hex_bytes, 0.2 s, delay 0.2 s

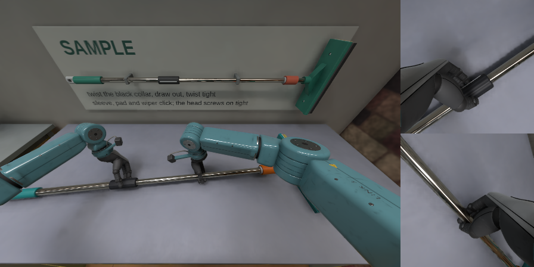R 8 500 283, 25 80 -55, -4 57 82, 0, tips 17 43 122, 27 51 124, 4 47 122. L -302 495 271, 26 66 -71, 3 -73 -68, 29, tips 15 -24 124, 20 -69 125, 4 -69 125. Base. Head 0 41. Camera 531, 0 66 75, 100 0 0

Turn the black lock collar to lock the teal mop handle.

800800800800800800FFF8008008008008008008008008007F58067FC9AC7EE83BD95800800800800800800800800800800800800800800
